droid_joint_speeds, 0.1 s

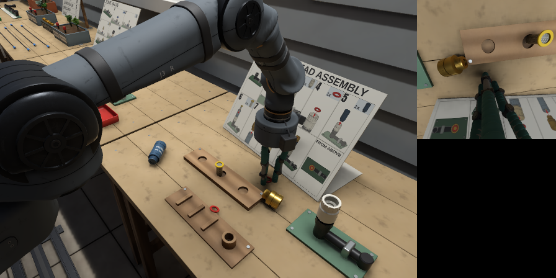R joints 54 -41 71 68 -12 48 133, 601 -237 13, 0 0 -100, -35 94 0, 24. Torso joints 824. Base. Camera 45 -420 557, 67 46 -59, 55 -83 -2

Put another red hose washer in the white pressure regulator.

[0.00, 0.00, 0.00, 0.00, 0.00, 0.00, 0.00, 0.84, 0.000, 0.000, 0.000, 0.00]
